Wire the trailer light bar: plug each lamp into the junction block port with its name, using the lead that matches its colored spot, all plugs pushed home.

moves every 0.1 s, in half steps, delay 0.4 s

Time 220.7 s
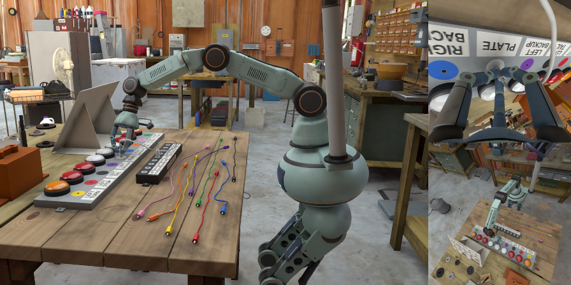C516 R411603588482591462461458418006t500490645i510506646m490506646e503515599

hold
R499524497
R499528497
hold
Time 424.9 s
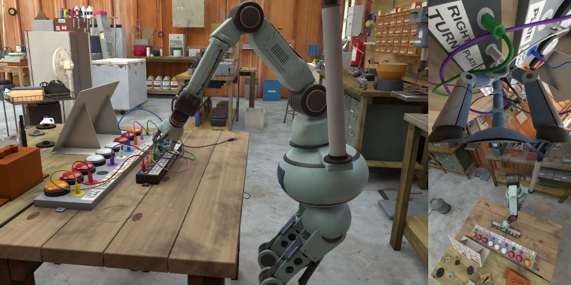C516 R450601591456576548448435555002t500495642i510501644m490501644e526483575

R501522503
R499522502
R499518502i468485473m532484473
hold
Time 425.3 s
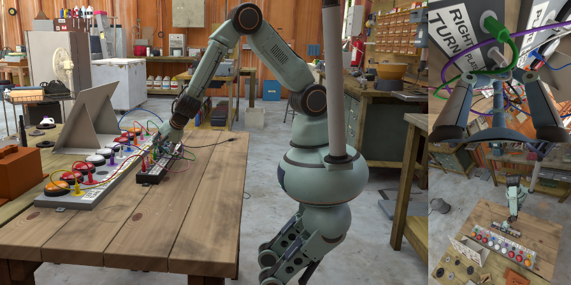C516 R450602591455576548448435555000t500496641i510502644m490502644e525483575

hold
hold
R499508502t500511493i471486476m529485476
R500504500t500499500i484493489m516493489
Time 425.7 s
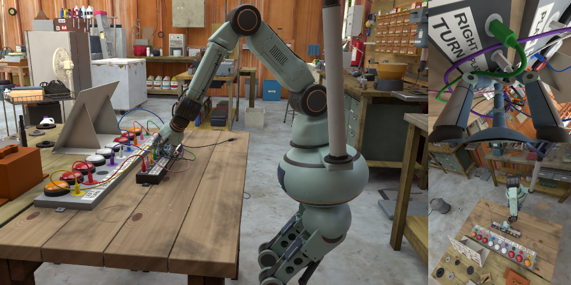C516 R450604591455575548448434555000t500500639i510503645m490503645e524485575

Rt500484506i502504500m498503500
Rt500479507i509508502m491508502
R503502499t500478507i510509503m490509503
R503500499t500480506i510509503m490509503
R505496496t500480506i504503501m496503501
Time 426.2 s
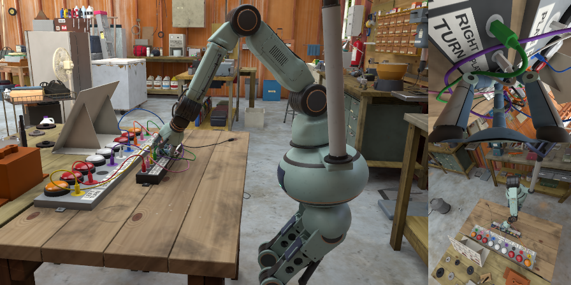C516 R450604591455576548448435555000t500498640i510503644m490503644e524485575

R508490491t500480506i501500500
R514482485t500481506i498499500m501499500
R519474481t500484505
R522466476502498497500t500489503i499499500
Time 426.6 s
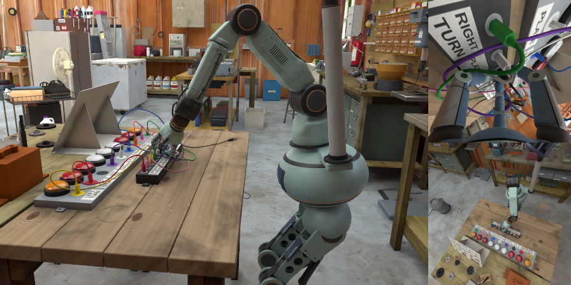C516 R451603591455576547448435555025t500486643i520512647m480512647e525484575

R526454474503498495500t500496501
R530432479508494491500t500502499
R536412488512488482500t500509498
R534408506517482470500t500511498
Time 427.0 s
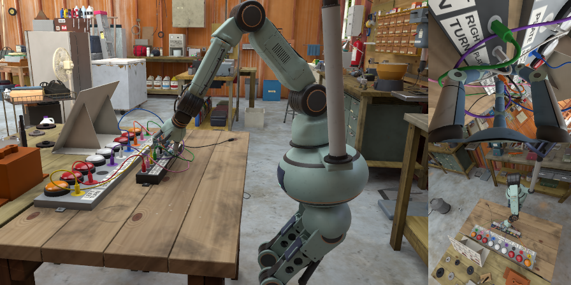C516 R453599588455576547448435555035t500469649i519512647m480512647e528481574

R531416525521478464500t500509498
R537436546523474458500
R542456556522474459500
R528478537514486475500
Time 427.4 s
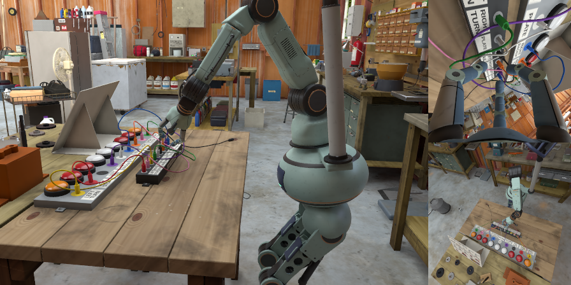C516 R461582584460577550437437546034t500471648i519511647m481512647e543470576

R510494514505496489500t500501500
hold
hold
R508506517505496489500
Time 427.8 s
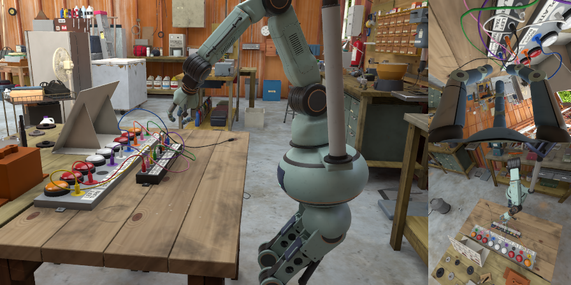C516 R469570592471578555416452525029t500477647i519511647m481512647e550466580

R521512537506490476500
R532518561507486464500
R541524579508482455500
R544526586508480451500
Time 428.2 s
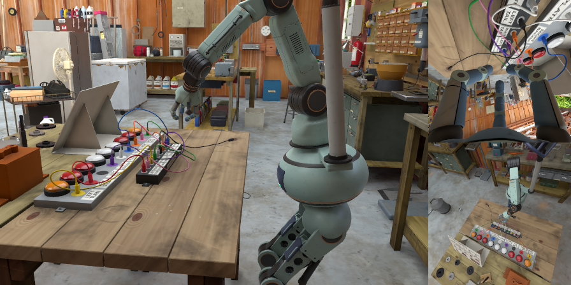C516 R471570594474579556413456522029t500478647i519511647m481512647e550466581

R544526586507478449500
R544528586502478449500
R546528587499480447500
R545526584498480448500
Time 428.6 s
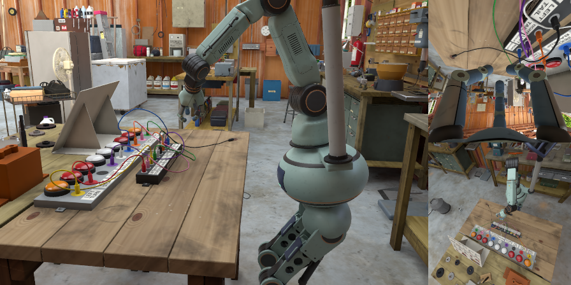C516 R479574609491581558402483509029t500478647i519511647m481512647e548467584

R544526586496478447500
R544530586492478447500
R545534584489480447500
R545540582488482449500
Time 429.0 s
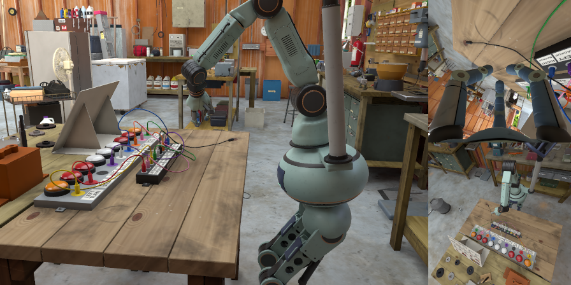C516 R490580628513580559403522492029t500478647i519511647m481512647e542470590

R543546578485482450500
R540554574484484451500
R537558567484486459500
R528546549488490471500
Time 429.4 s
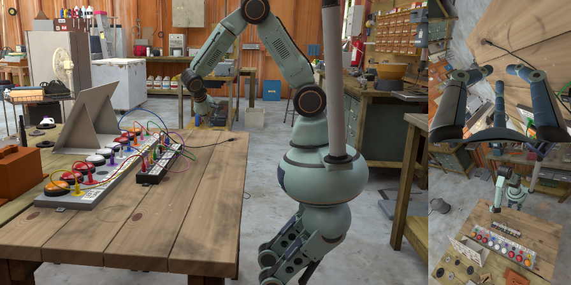C516 R499586645532575557418553477029t500478647i519511647m481512647e536475596

R520532532493492481500
R509516515497496491500
R502506504
hold
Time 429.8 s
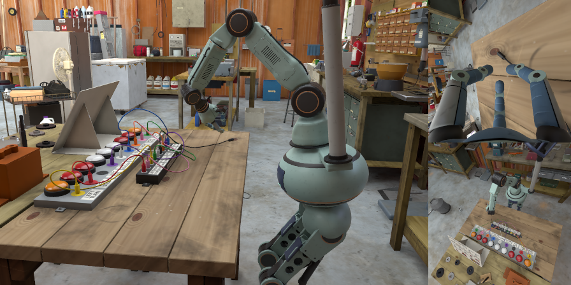C516 R510599663553567553448574459029t500478647i519511647m481512647e523488609

hold
hold
R510506507
R520514513
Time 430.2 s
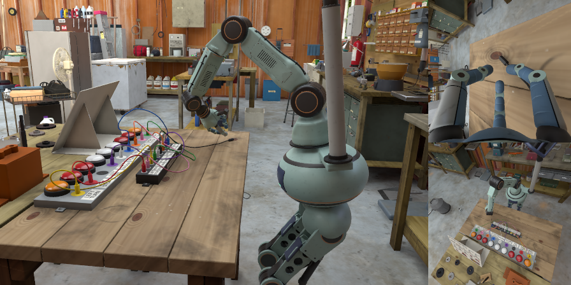C516 R512602666556565552453576455029t500478647i519511647m481512647e522490611

R527522517502498501500
R529526521
R525528516
R516524513
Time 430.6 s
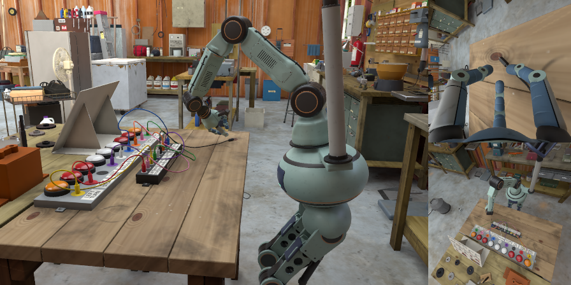C516 R514603667556564552453576455029t500478647i519511647m481512647e522491612

R509520508
R505516503
R503512502
R502508501
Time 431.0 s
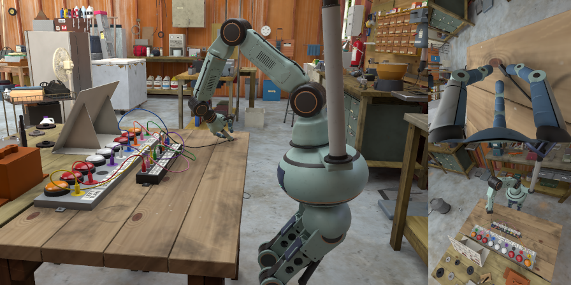C516 R519609670555564553453577456029t500478647i519511647m481512647e521492615

hold
Ri500502500
Ri500503500
Rm500503500
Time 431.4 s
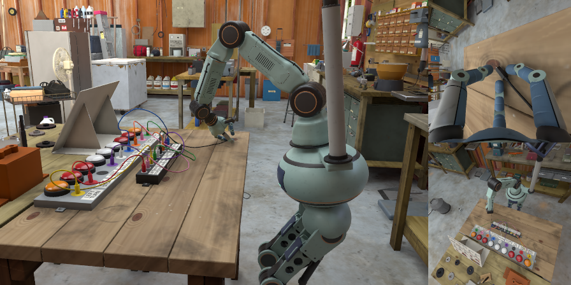C516 R520611671555564553453577456028t500478647i519510647m481510647e520495616

Rt500506499i496500500m505500500
R502506501t500506500
R502510501t500505500m504499501
R502510501t500503500i496500501m504500501
R501510503t500501500i500503501m501502501
R501510503t500507497i492499497m508499496
R503510502t500514493i484496492m516495491
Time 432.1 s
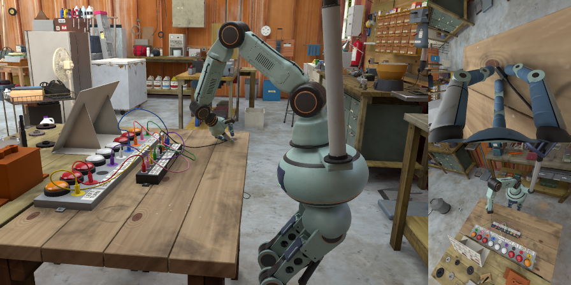C516 R520612671555564553453577456019t500483647i516507646m484507646e520495617

Rt500516491i480494489m520493488
Rt500512494i483496492m517495491
hold
Rm516496492
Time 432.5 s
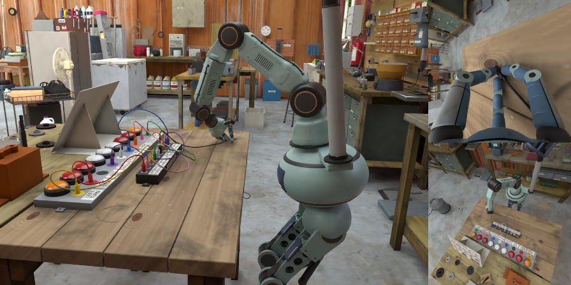C516 R520613671555564553453577456010t500488645i513502644m488502644e519496617

Rt500513493i481495489m519495489
R500508500t500522485i472489478m529489478
R500510500t500523484i470488476m531488476
Rt500524484
hold
R500502500499500502500
R498490499500502504500m530490476
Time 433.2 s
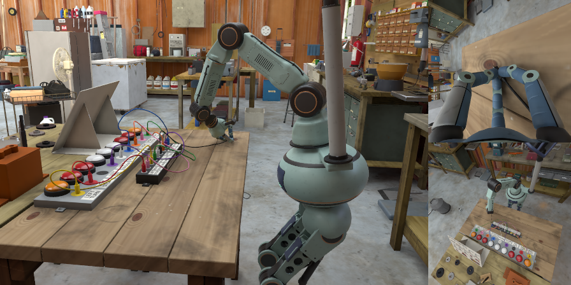C516 R520613671555564554454577456005t500490644i511500643m490500643e519496617

R496466495502504508500
R494438491506504513500t500519487i470488475m530487474
R490408486510506521500
R488386482513510525500
R483378479512512529500
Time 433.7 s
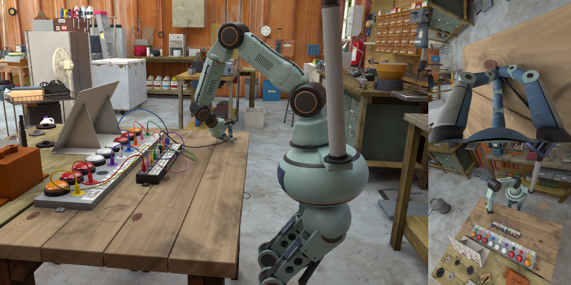C516 R520612671554565553452576457002t500494643i511502643m490502644e521493616

R477380473511512531500
R464396456511512531500
R446420436511514531500t500518488i469488474m531487473
R431452422508514532500
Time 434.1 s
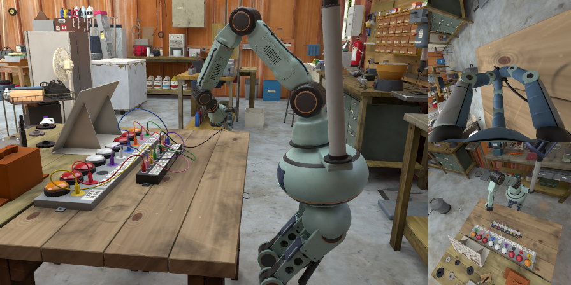C516 R518594669547568556440571464002t500494643i511502643m490502644e532480609

R423478412508514532500
R421492408508514532500
R421496408507514533500
R421498408504514534500
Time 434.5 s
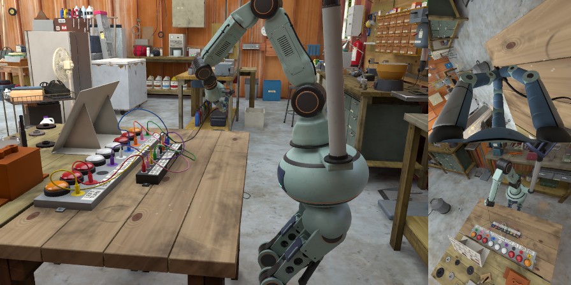C516 R507570657534574558419554478002t500494643i511502643m490502644e549467597

R421498408503516533500
R421500408502516534500
R422500411502514534500t500517488i468488473m532487472
R421500408502514534500
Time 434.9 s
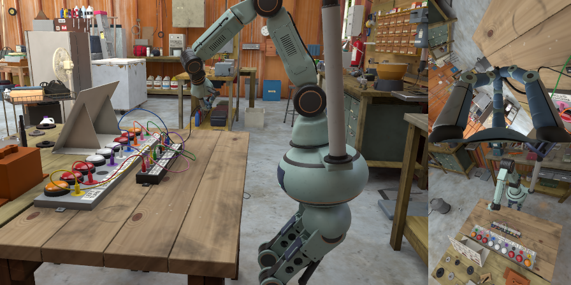C516 R490567637521577560406533490002t500494643i511502643m490502644e546468591

R423500409500514533500
R423500409497514534500
R423498409497516534500
R425498411497516534500t500516489i468489473m532488472
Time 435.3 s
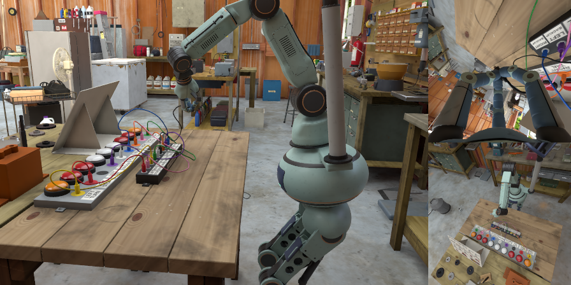C516 R472566617508580560400509502002t500494643i511502643m490502644e540471584

R423500409494514534500
R426500412493514533500
R426500412493514533500
R425500411493514533500
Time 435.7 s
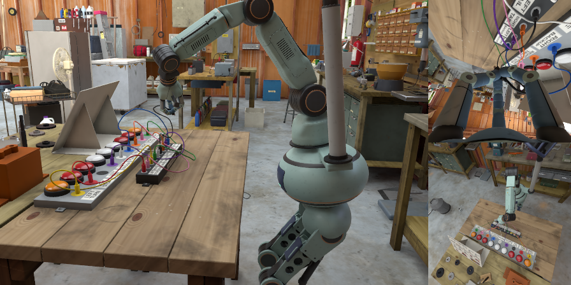C516 R455566597495581559402484514002t500494643i511502643m490502644e532477577

R426500412493514533500
R426502412491514532500
R425504413489512531500
R426516416489512531500t500515490i467489472m533488471
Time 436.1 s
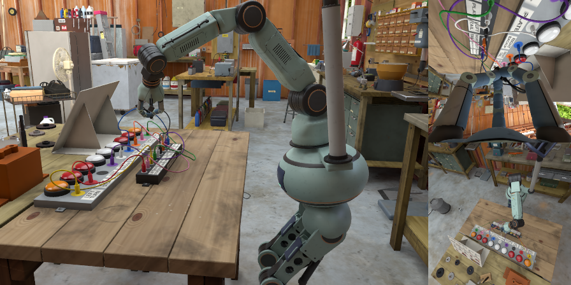C516 R440565579483581556410464525002t500494643i511502643m490502644e527483570

R431532419488514533500
R444564432487512532500
R458594451487510527500
R474614471491508521500
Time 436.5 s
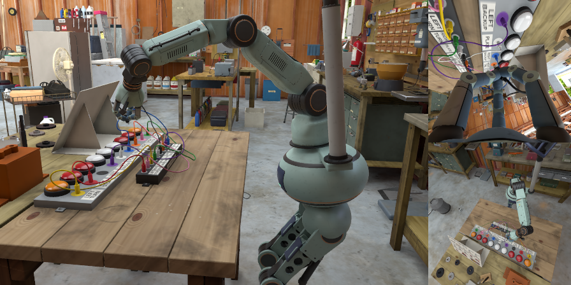C516 R423565559470579554425446538002t500494643i511502643m490502644e518495560

R484618485495504516500
R491594492496502509500
R495562497
R498532499
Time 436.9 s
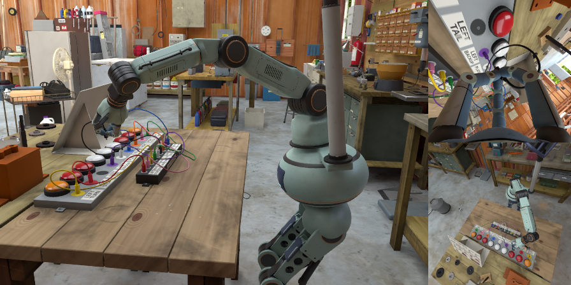C516 R410581544458576550444435552002t500494643i511502643m490502644e511515550

R500518500
Rt500514491i466490471m534488470
R500504500
hold
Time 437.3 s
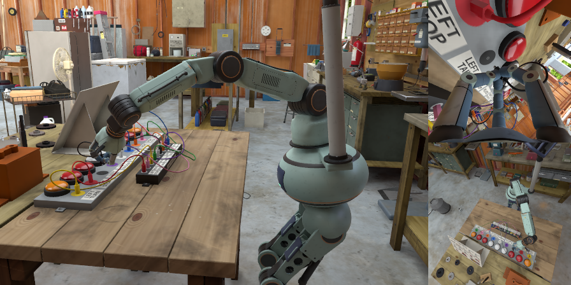C516 R408598542455574549449433554002t500494643i511502643m490502644e508522549

hold
hold
R500504500496500500500
R501508498492500497500
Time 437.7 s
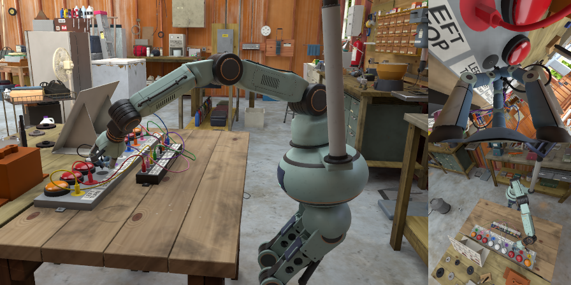C516 R408600542454574549449433554002t500494643i511502643m490502644e508523549

R501510498t500513492i466490470m534488469
R498510499
R498510499
R500512500
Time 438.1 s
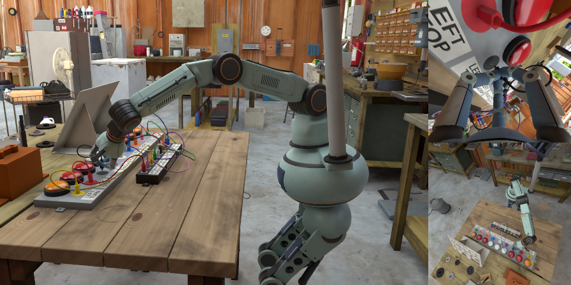C516 R408601542455576547448435556002t500494643i511502643m490502644e508522549

R502514501
R500516500
R500518500t500512493i465489469m534488470
R500522500t500519486i470487476m530486475
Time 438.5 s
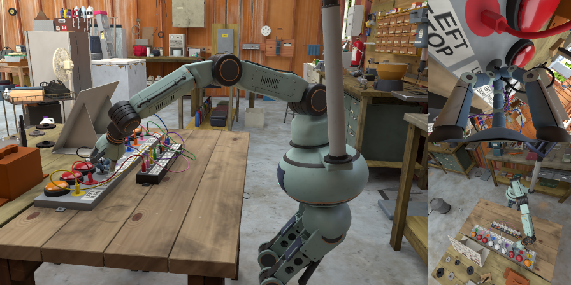C516 R408603541455576546448435556002t500494643i511502643m490502644e507524549

R500524500
R500524500i470486475m530485474
hold
hold
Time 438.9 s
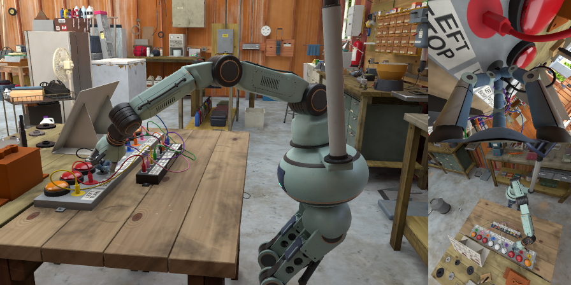C516 R408604541455576547449435556001t500495642i511503644m490503644e507524549

R500508500t500513490i473488478m527486478
R500502500t500500498i487496491m513494491
R500500500t500483504i505506501m494505501
Rt500478505i512510503m487509503
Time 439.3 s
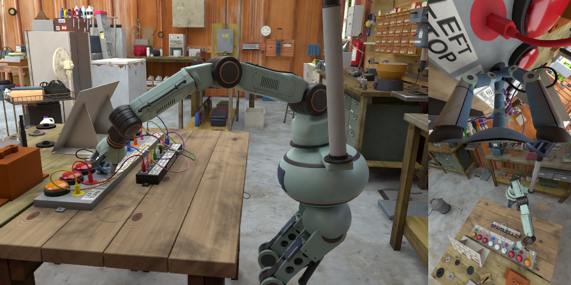C516 R408605541454576547449435556000t500497641i511503644m490504644e507525549

Ri513512504m485511504
R500498500t500489503i511509503
R505496496t500490504i504503501m496503501
R508488491t500489504
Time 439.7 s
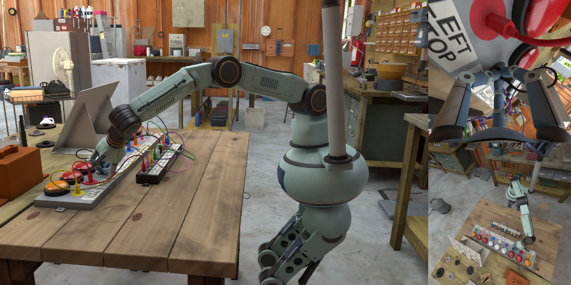C516 R408605541455576547448435556009t500488643i512504643m488505644e507525549

R513478487t500490503i499499500m501499500
R519470481t500492502
R521462478t500499500
R524452478t500503499
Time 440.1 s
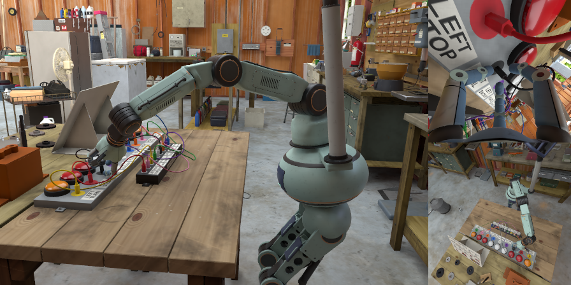C516 R408603540455576546448435556037t500476646i524514647m476514647e508523549

R530426476t500505499
R530398479
R527386491
R521382501
